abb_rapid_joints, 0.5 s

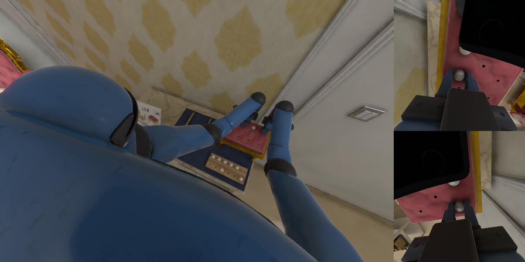R joints -13 41 55 -1 -95 -85, 662 -96 213, 0 0 -100, 99 14 0, 24. L joints -17 40 57 0 -96 -65, 646 30 212, 0 0 -100, -99 -14 0, 31. Torso joints 829. Base. Camera 100 14 940, 39 29 -87, 57 -82 -2
T_ROB_R: MoveAbsJ [-13.4,41.2,54.5,-1.0,-95.2,-84.7], vmax, fine, tool0;
T_ROB_R: g_MoveTo 24.0;
T_ROB_L: MoveAbsJ [-17.0,39.6,57.0,0.4,-95.8,-64.6], vmax, fine, tool0;
T_ROB_L: g_MoveTo 31.4;
Set_torso [829.4];
Set_base [0.0,0.0,0.0];

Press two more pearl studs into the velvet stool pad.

T_ROB_R: MoveAbsJ [-13.4,40.6,57.0,-1.1,-97.2,-84.7], vmax, fine, tool0;
T_ROB_R: g_MoveTo 41.8;
T_ROB_L: MoveAbsJ [-17.1,39.1,59.4,0.4,-97.8,-64.5], vmax, fine, tool0;
T_ROB_L: g_MoveTo 41.8;
Set_torso [830.3];
